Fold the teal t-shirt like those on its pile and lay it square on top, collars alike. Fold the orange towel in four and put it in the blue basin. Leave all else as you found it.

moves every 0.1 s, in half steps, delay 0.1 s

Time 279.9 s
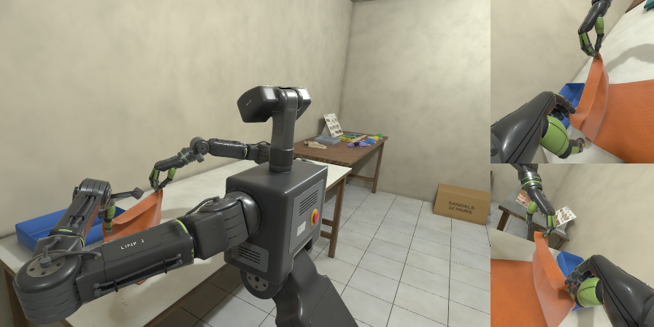C516 R423603517471595488413468462000t513547622i523557626m503557626r487549622l473551609e526577563 L399612462491596526533528410050t515485624i521420625m504421625r487420622l472418609e426584354

R463490522499508508500 L468492519504496502500
R461490522499508508500 L466492520504496502500
R461490522497508508500 L466492520504496502500m500500499
R461492524497508506500 L466492520504496502500
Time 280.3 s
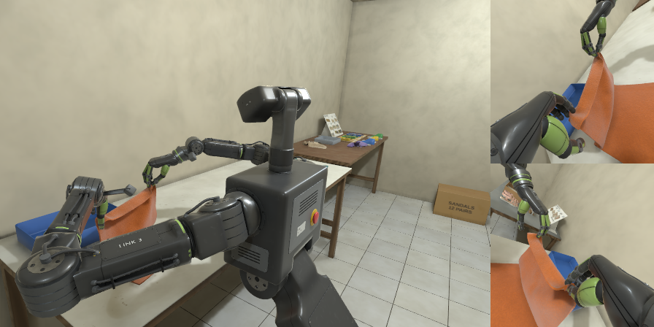C516 R413601523465593488413463469000t513547622i523557626m503557626r487549622l473551609e521577561 L391611468489595529535531412050t515485624i521420626m504420626r487420622l472418609e422586360

R461494524499508506500 L466494520504496502500
R461494522499508508500 L466496520504496502500
R462496520499508508500 L466498518504496502500i499502499
R463500522497506508500 L468500519506496503500
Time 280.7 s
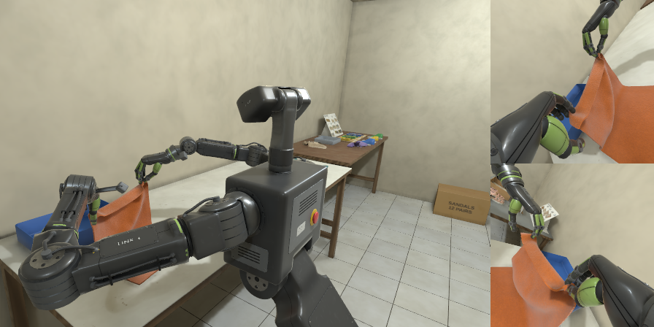C516 R405601527461591489413459474000t513547622i523557626m503557626r487549622l473551609e517578559 L383610472487594531537533413050t515485624i521420626m504421625r487420622l472418609e420587364

R463504522497506508500 L468504519e492502519
R466510520499506506500e475504485 L470508519504498502500
R466512520499506506500 L468512517506496503500m501498500
R466514520499506506500 L470518517506498503500i499502500
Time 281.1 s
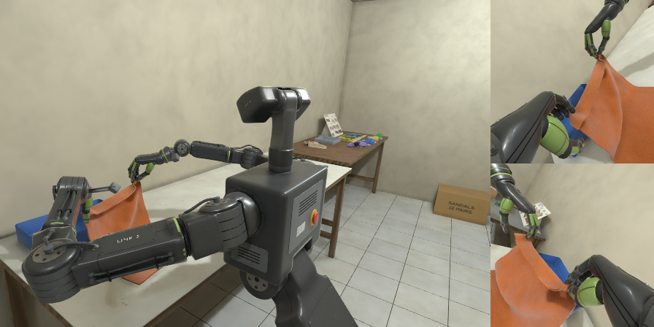C516 R396602532456589489413455478000t513547622i523557626m503557626r487549622l473551609e511580556 L376612476485593533538536415049t515485624i521420625m504421625r487420622l472418609e418588369

R468518517499504506500 L472518515504498502500m501498501
R472516515499504506500 L476516514504498502500
R481514512500504504500 L481512510
R487508509 L489508507502498502500i499503500
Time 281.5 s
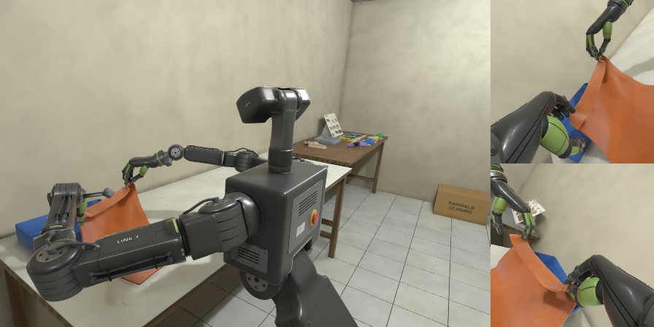C516 R387607536452587490415451482000t513547622i523557626m503557626r487549622l473551609e505584551 L368616480483592536539540417050t515485624i521420625m504421625r487420622l472418609e417591374

R495502506500502502500 L496502504
hold
Li499503500m500498500
hold
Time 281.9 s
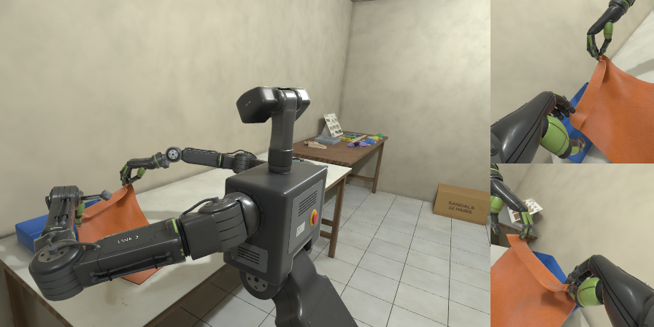C516 R385608537451587490415450483000t513547622i523557626m503557626r487549622l473551609e504584550 L367617480482591537540541418050t515485624i521420625m504421625r487420622l472418609e417591375

R502498500
Li499503500
hold
hold
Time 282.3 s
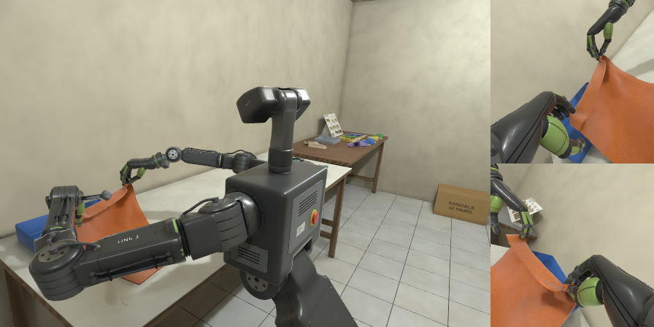C516 R385608537451587490415450483000t513547622i523557626m503557626r487549622l473551609e504584550 L367617480482591537540541418050t515485624i521421625m504420625r487420622l472418609e417591375

hold
hold
hold
Lm500499500
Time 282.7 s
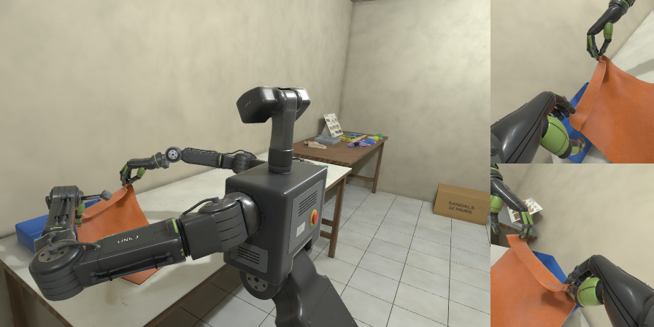C516 R385608537451587490415450483000t513547622i523557626m503557626r487549622l473551609e504584550 L367617480482591537540541418050t515485624i521421626m504420625r487420622l472418609e417591375

hold
hold
R510496497 L508496497
R519494494500498500500 L515496494
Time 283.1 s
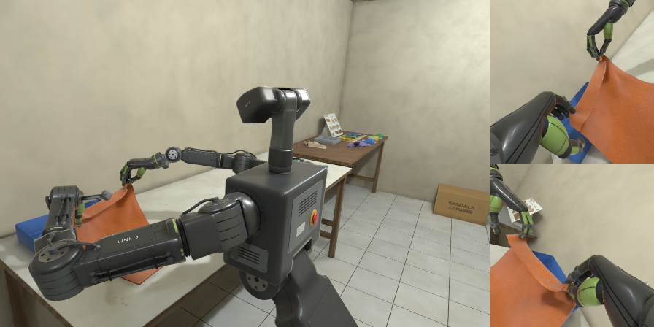C516 R385608537451587490415450483000t513547622i523557626m503557626r487549622l473551609e504584550 L367617480482591537540541418050t515485624i521421626m504421625r487420622l472418609e417591375

R527494489502496498500 L523494490i500502500
R534494486500496498500 L530494487498502500500
R538494482500496498500 L536494486
R542494481500496496500 L538494484498502498500
